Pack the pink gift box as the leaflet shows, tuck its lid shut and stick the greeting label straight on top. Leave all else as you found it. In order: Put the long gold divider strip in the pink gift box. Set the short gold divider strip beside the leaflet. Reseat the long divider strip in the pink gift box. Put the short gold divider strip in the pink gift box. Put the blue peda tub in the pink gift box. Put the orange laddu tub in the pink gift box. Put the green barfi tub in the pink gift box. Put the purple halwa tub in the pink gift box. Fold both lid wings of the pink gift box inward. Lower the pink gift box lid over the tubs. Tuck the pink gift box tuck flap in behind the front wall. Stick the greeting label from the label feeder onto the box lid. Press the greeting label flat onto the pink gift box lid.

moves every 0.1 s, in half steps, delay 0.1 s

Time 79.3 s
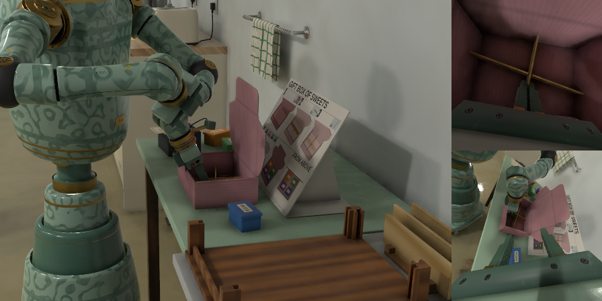C518 R482592605522555581556425535056e398563550 L491654658546588507515500401002e484591724

hold
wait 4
L500502500500500500516
hold
hold
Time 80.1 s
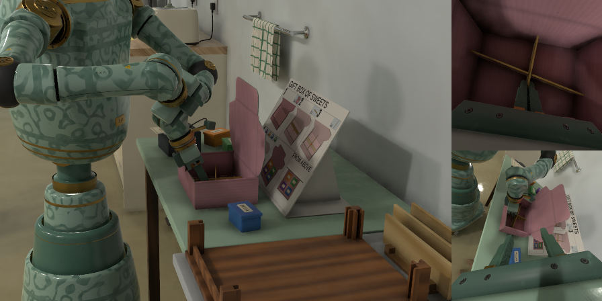C518 R482592605522555581556425535056e398563550 L491654658547588507515500401018e484592724

hold
hold
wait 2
R506506499502508504540 L500478500
R513516500501514508540 L500456500
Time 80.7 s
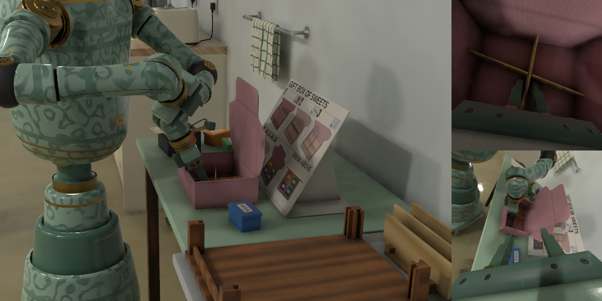C518 R482592605523555581557425535056e398563550 L491654658546588507515500401018e484592724

R521524499502522514540 L500442500
R527530498500528516515 L500440500
R527532498502532517500 L500446500
R527530498502534517500 L502454501
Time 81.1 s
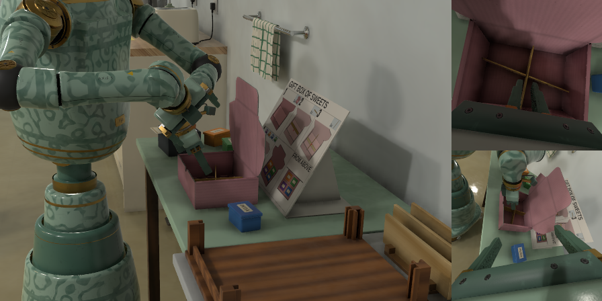C518 R488598604532557576571433521109e398565550 L491641658547588507515499401018e488586724

R525530497502534517500 L502474501
R524528496501534518500 L500490500
R524528496501532518500
R522526495502532517500
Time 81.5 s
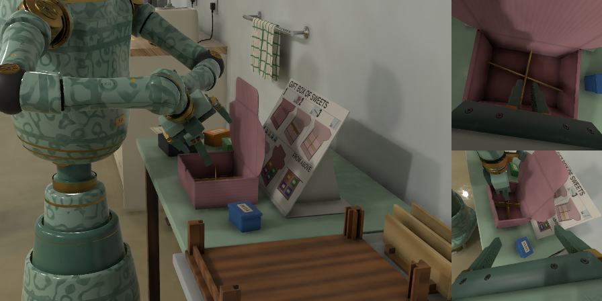C518 R493604604541561568582443502109e399566551 L491637658546588507515500401018e489585724

R521526493502534517500
R519524495502534517500
R519524495503534515500
R518524494503534515500
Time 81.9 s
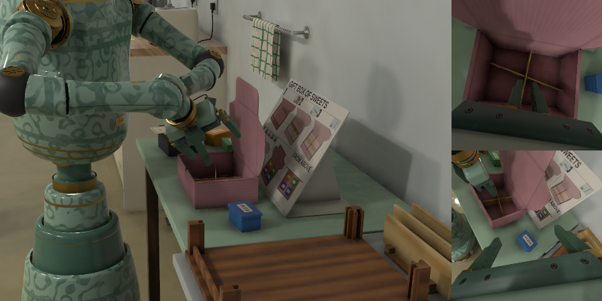C518 R497610602548566558586454481109e401568551 L491637658546588507515500401018e489585724

R517524495505534517500
R515522497505534517500
R515522497506534515500
R514524496506532515500
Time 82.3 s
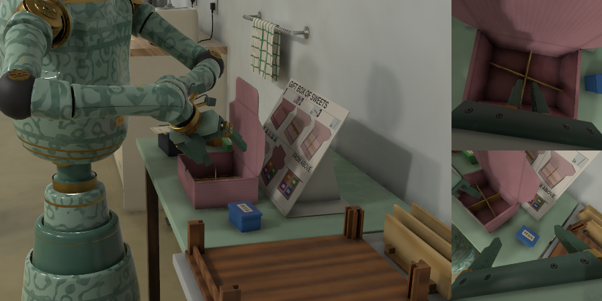C518 R501614602553569549585464461109e402569552 L491637658546588507515500401018e489585724

R512526497507532516500
R512526497509534515500
R514526498509534515500
R513526500507534513500
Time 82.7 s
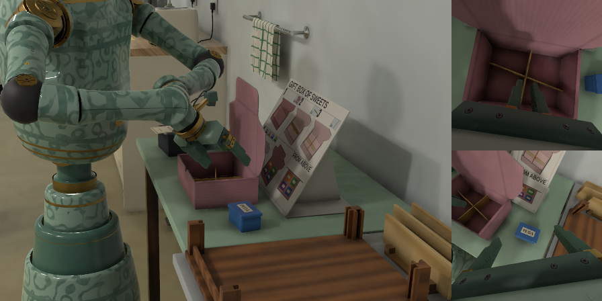C518 R504621601555573540575477437109e406572554 L491637658546588507515500401018e489585724

R513528500507534513500
R513530500510534513500
R516532500510534513500
R516532500510534513500
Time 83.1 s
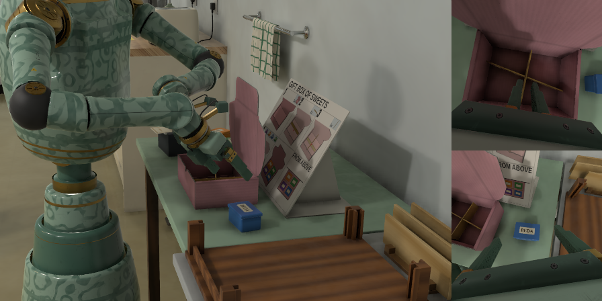C518 R507627601557576531559489420109e409577556 L491637658546588507515500401018e489585724

R517534501510532513500
R517532501510530510500
R514526501507524508500
R510518500503516505500
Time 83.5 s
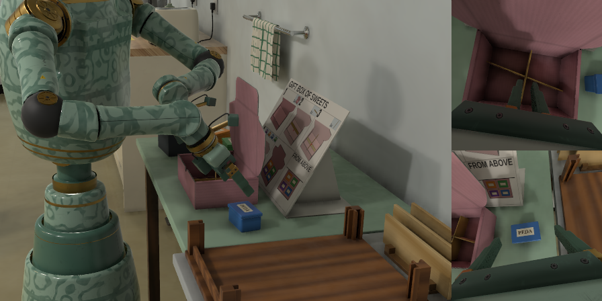C518 R511634601556579524541499409109e413582560 L491637658546588507515500401018e489585724

R503508500502508504500
hold
hold
hold
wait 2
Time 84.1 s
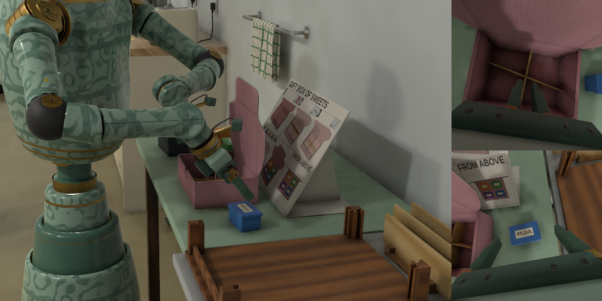C518 R511635601555580523538500407109e414582561 L491637658546588507515500401018e489585724

hold
R504514508
R509530515
R511542519500498500500
R510540516
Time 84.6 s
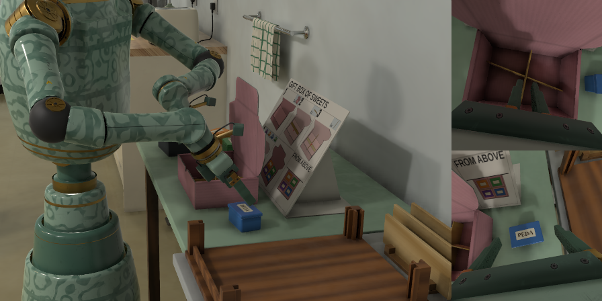C518 R513640604555580523538501408109e416585563 L491637658546588507515500401018e489585724

R508534512
R507530508e510508510
R506526505
R506522502
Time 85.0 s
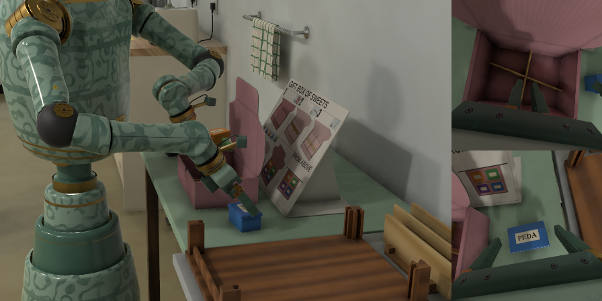C518 R515647605555580524539500408109e418588566 L491637658547588507515500401018e489584724

hold
hold
R499500502
R500500500498498499460
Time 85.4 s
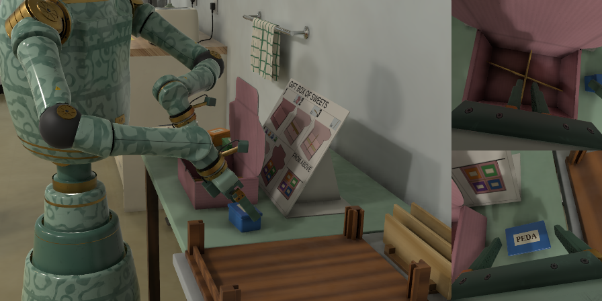C518 R515649606555580524539500408109e418589567 L491637658546588507515500401018e489585724

R500500500500498500460
R500498500500500500460
R499498502500500500490
R499498502500500500490
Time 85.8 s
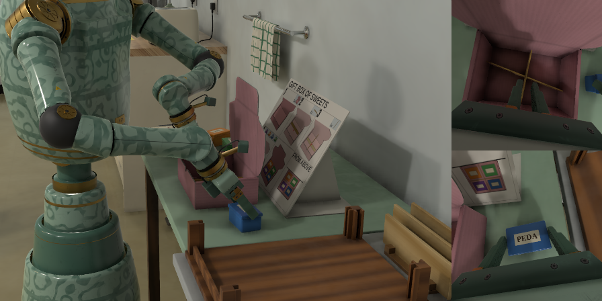C518 R515649605555580524539500408083e418588567 L491637658546588507515500401018e489585724

R500498500500500500490
hold
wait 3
R499476502 L499492514500504500500
R500450500 L500482528500512497500
